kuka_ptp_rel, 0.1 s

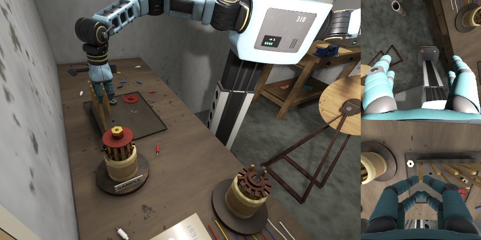R joints 77 110 -93 84 -84 75 -55, 256 -664 1016, 0 -1 -100, -88 -47 0, 4, tips 19 -10 130, 19 10 131, -19 6 130, -19 -5 130. L joints 121 43 -94 104 -64 101 -28, 421 150 1259, 0 0 -100, 0 -100 0, 112, tips 19 66 131, 19 -66 131, -19 -66 131, -19 66 131. Torso joints 809. Base. Camera 819 -469 1390, -76 13 -63, 7 99 11

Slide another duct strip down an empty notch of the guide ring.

R: PTP_REL {A1 0.43, A2 -0.18, A3 1.81, A4 3.15, A5 -0.73, A6 1.97, A7 4.49}
R: GRIP(0.0)
L: PTP_REL {A1 -0.01, A2 -0.01, A3 0.00, A4 -0.05, A5 -0.01, A6 0.01, A7 -0.04}
